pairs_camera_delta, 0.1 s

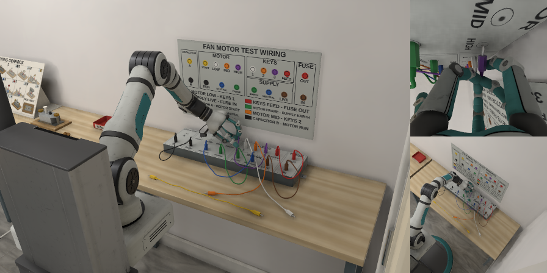R 139 -1 1539, 83 55 15, 56 -83 -4, 0, tips 0 -5 133, 29 -10 147, 6 5 134, -5 5 134, -111 -36 130. Base. Camera 814, -5 -88 -46

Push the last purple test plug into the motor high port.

position x=+0 y=+3 z=+1 grip=+7 thumb thumb_x=+0 thumb_y=+18 thumb_z=-18 index index_x=+0 index_y=+0 index_z=+0 middle middle_x=-12 middle_y=-14 middle_z=-17 ring ring_x=+12 ring_y=-15 ring_z=-17 little little_x=+0 little_y=+0 little_z=+0 | base forward=+0 left=+0 turn_left=+0.0
